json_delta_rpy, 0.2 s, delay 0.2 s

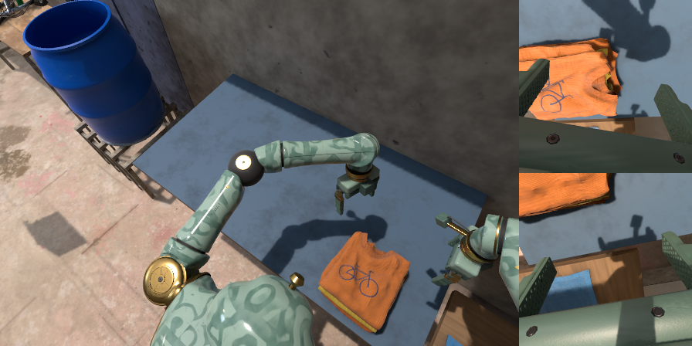R 539 -256 239, -1 5 -100, 100 1 -1, 107. L 571 11 222, -11 -21 -97, 92 -38 -2, 107. Base. Camera 134 -40 1020, 37 37 -85, 61 -79 -8

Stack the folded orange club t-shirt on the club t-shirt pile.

{"right": {"position": {"x": -8.1, "y": -10.8, "z": 8.3}, "rotation": {"roll": -0.8, "pitch": -0.2, "yaw": 0.0}, "grip": 1.00}, "left": {"position": {"x": -0.5, "y": 12.4, "z": 3.5}, "rotation": {"roll": -1.5, "pitch": 0.7, "yaw": -4.3}, "grip": 1.00}}
